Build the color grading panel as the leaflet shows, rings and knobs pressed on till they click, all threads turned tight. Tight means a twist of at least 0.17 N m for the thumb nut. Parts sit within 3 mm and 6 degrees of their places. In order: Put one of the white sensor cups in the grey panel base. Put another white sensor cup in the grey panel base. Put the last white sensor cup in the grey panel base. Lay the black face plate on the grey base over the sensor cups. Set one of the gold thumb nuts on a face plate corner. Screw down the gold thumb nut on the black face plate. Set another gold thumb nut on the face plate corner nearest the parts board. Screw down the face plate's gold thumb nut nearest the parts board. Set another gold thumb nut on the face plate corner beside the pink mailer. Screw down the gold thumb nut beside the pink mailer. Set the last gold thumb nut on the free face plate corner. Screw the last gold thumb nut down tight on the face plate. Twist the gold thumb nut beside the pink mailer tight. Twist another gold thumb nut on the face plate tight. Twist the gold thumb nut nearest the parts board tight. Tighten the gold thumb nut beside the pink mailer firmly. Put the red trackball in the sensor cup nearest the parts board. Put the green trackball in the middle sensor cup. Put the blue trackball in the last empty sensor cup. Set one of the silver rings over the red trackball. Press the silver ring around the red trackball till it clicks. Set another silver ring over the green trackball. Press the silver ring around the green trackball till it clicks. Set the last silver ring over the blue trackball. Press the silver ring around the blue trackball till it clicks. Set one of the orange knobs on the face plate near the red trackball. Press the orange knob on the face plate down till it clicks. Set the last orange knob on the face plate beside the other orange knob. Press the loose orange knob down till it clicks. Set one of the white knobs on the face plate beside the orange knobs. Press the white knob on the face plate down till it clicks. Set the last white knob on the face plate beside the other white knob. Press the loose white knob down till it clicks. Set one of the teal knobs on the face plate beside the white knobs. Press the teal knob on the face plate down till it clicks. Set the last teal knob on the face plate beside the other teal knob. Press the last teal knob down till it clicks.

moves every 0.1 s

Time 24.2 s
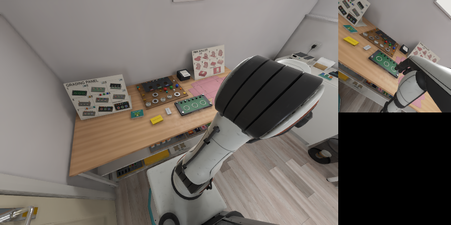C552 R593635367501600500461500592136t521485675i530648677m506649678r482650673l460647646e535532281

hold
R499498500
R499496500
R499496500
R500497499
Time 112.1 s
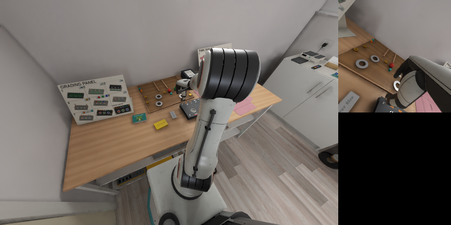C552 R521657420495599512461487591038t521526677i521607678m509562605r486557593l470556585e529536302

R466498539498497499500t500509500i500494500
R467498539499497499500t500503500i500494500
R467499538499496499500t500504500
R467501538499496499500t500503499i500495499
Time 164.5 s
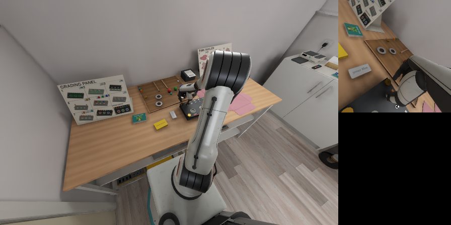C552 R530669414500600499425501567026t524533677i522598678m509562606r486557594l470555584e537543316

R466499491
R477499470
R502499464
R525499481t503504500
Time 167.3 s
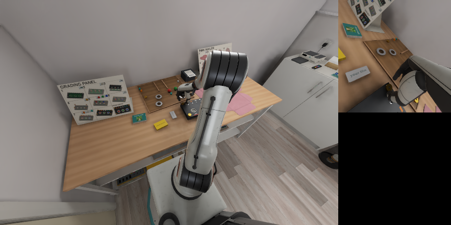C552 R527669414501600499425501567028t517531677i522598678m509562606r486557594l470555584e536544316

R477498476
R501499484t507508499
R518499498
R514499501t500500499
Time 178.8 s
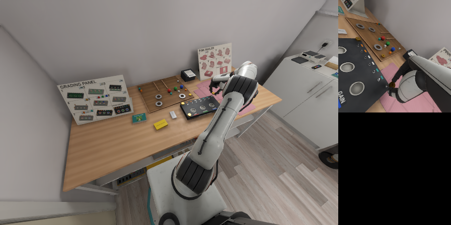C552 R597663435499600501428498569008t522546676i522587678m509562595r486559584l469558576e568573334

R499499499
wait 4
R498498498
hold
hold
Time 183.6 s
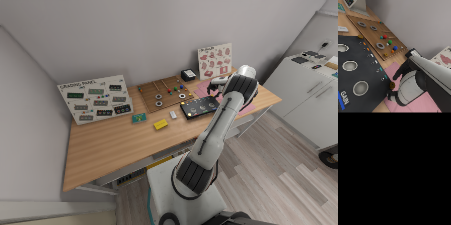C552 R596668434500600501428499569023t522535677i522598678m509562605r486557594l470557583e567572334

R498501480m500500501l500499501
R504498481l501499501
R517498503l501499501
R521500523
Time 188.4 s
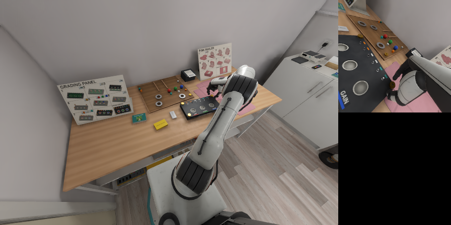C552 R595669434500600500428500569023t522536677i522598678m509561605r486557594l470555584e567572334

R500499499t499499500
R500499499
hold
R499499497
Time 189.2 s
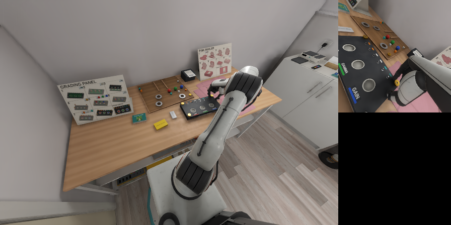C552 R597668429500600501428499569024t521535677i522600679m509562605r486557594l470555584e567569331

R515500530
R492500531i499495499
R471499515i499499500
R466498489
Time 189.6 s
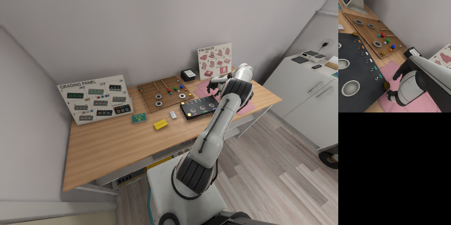C552 R595669439500600499428500569024t521535677i521598678m509561605r486557594l470555584e568578337

R478497471
R499498467t507506500
R521499478t507506499
R531499503t502502500
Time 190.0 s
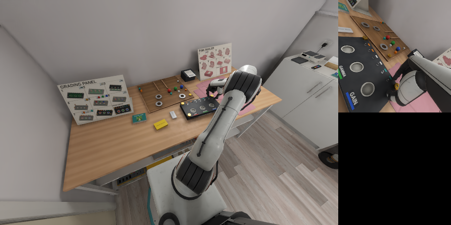C552 R595668428501600501428500569023t522535677i521598678m509561605r486557594l470555584e566567330

R527499523t499500500
R506500531
R481500526i500497499
R468498505
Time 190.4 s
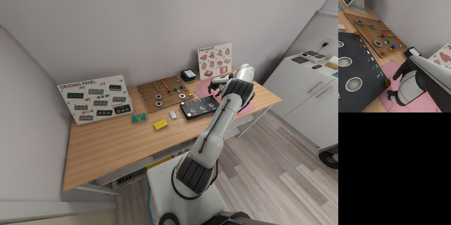C552 R597669438499600499428500569023t521536677i521598678m509561605r486557594l470555584e568579337

R469497481i500499500
R486497468
R508499468t508506500
R528499487
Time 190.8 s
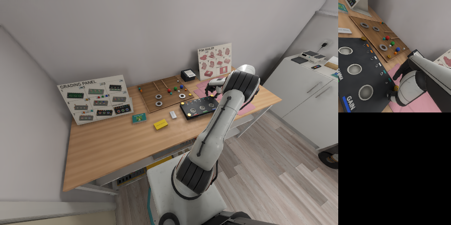C552 R593668429501600501428500569024t521535677i521598678m509561605r486557594l470555584e565566330

R532499513t501500500
R519500528t499500500
R496500531
R474499519
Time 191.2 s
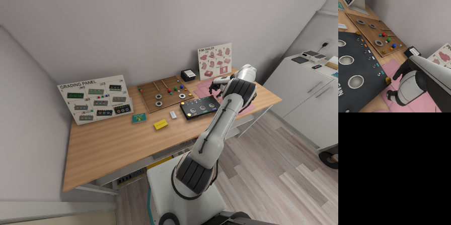C552 R599669437499600500428500569023t521535677i522598678m509561605r486557594l470555584e569579336

R467498494
R474497474
R494498467t508504500
R517499474t508507499
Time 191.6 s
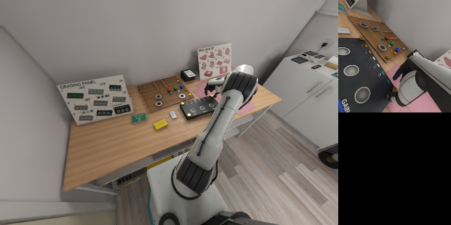C552 R591668431501600500428500569025t520534677i522598678m509561605r486557594l470555584e564567331

R531499497t502502499
R530499520t499500500
R511500531
R485500528
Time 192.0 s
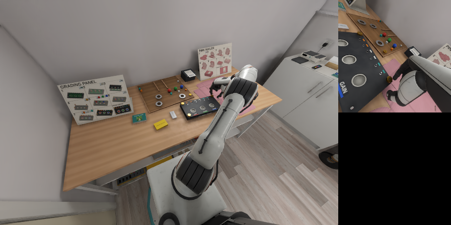C552 R601669435499600500428500569024t521535677i522598678m509561605r486557594l470555584e570578335

R469499509
R467498484
R483497470
R504498467t509506500
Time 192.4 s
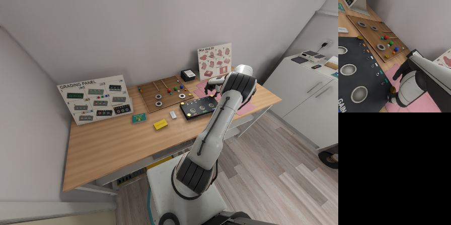C552 R590669433501600500428500569026t519532677i522598678m509561605r486557594l470555584e564568333

R524499482
R532499507t501501500
R523500526t499500500
R502500531
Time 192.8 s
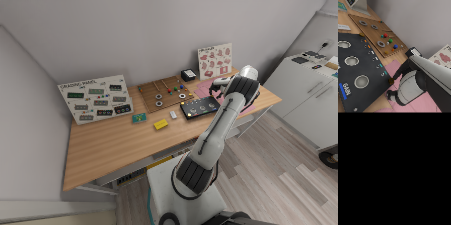C552 R601668434500600500428500569023t522535677i522599679m509561605r486557594l470555584e570576334

R477500523
R467498499
R470497477
R491498467
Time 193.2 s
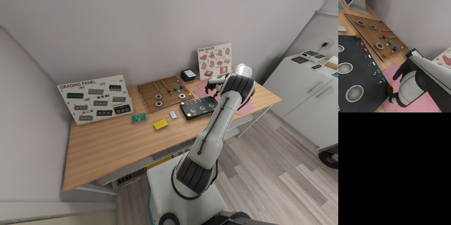C552 R591669435500600500428500569029t516530677i522598678m509561605r486557594l470555584e565570334

R513499470t507507499
R530499491t502502499
R531499516t500500499
R515500521t499499500
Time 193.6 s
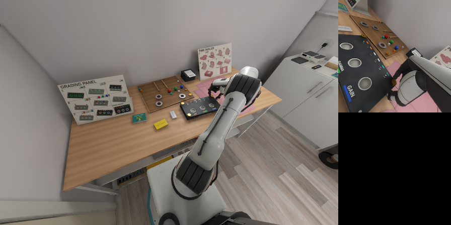C552 R600668432500600501428499569024t522536676i522600679m509562605r486557594l470555584e569573333

R489500508
R478498500
R487498498
hold
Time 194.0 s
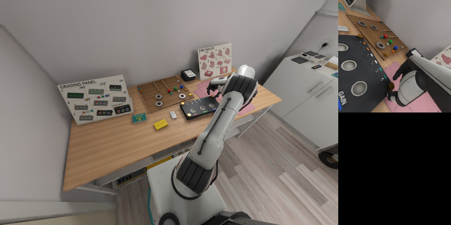C552 R595668434500600500428500569023t521535676i522598678m509561605r486557594l470555584e567572334

hold
hold
hold
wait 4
R498498483
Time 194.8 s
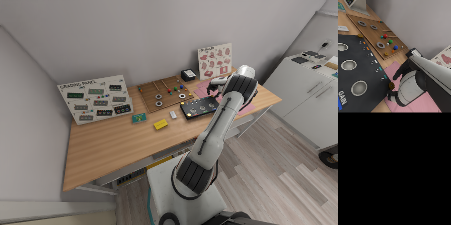C552 R595669434500600500428500569023t521535676i522598678m509561605r486557594l470555584e567572334

R500498471
R512498489
R523499518
R511501531
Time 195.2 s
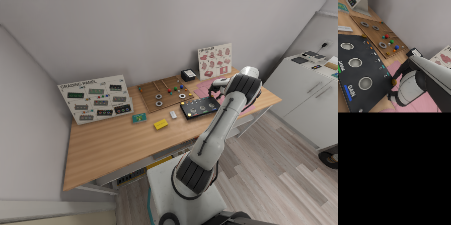C552 R600668431500600501428499569025t521535676i522601679m509562605r486557594l470555584e569573333

R487500529i500495499
R469498510i500499499
R467498484
R482498469
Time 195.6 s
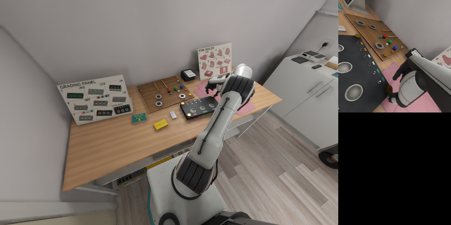C552 R593669436501600500428501569027t516531677i522597678m509562605r486557594l470555584e565571334

R504498467t507507500
R526498483t502503500
R533499508
R522501527t499500500
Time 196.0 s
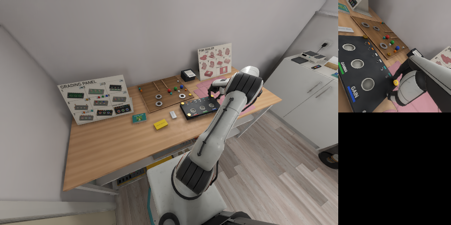C552 R598668430499600501428499569024t522536677i522601678m509562606r486557594l470555584e568570332

R500501532i499496500
R476500521
R467497496
R472497475
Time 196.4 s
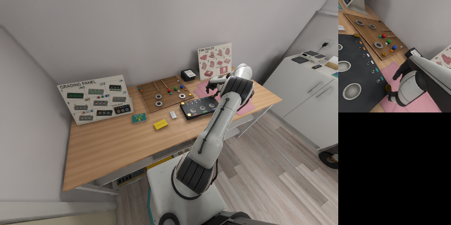C552 R593669436500600500428501569027t516532677i522598678m509561605r486557594l470555584e566574335

R492498467t506504500
R516499473t506505499
R531499495t501501500
R531499519
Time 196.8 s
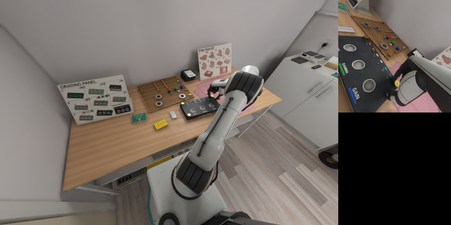C552 R597668428500600501428499569024t523536676i522600679m509561605r486557594l470555584e567568331

R511500531
R486500529
R470499509
R468498484
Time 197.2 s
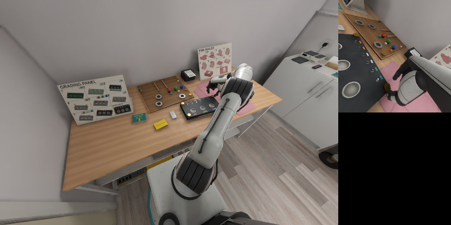C552 R595669437500600499428500569025t519534677i522598678m509561605r486557594l470555584e567576336

R481497469
R504498467t508506500
R526499483
R533499508t500500499
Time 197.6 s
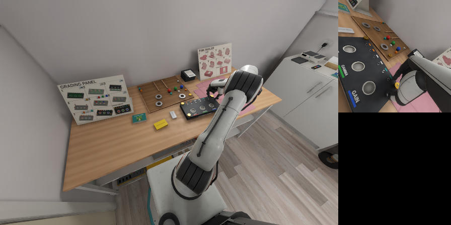C552 R595668427501600501428500569023t522536677i522598678m509561605r486557594l470555584e566567330

R521500521t499499500
R499500514
R480499501i500497499
R483497498i500499500
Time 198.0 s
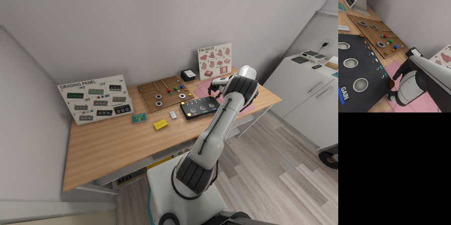C552 R596669432500600500428500569024t520534677i522598678m509561605r486557594l470555584e567572333

hold
R500500499
hold
R499496499
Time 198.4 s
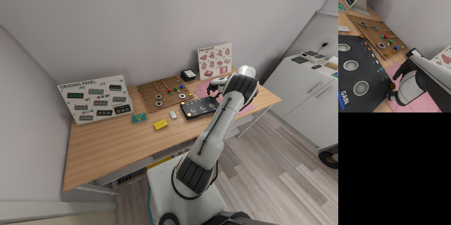C552 R595669432500600500428500569024t521534677i522598678m509561605r486557594l470555584e567571333

R498491499
R495486500500501500500
R488482502500505500500
R480480505500509500500
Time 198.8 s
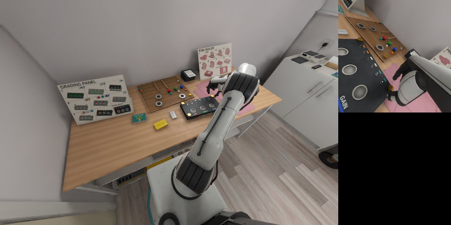C552 R593664433500600500430500572024t521535677i522598678m509561605r486557594l470555584e565568331

R474482506501513501500
R470487507501517501500
R466490508501518500500
R463493508502518500500
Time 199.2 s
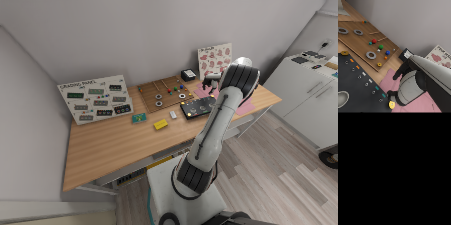C552 R580658437499600501449499586024t521535677i522598678m509561605r486557594l470555584e555557327

R463496508502517500500
R462499509502518500500
R462502509502518500500
R464506508502517500500
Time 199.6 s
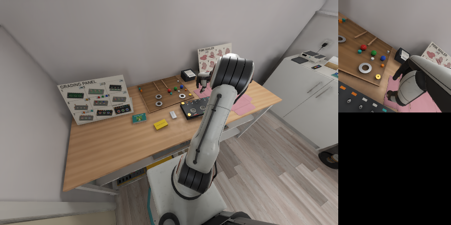C552 R565658441498600503474496596024t521535677i522598678m509561605r486557594l470555584e545549322

R468510507502517499500
R474512506501517499500
R481513504501516499500
R486512502502514499500
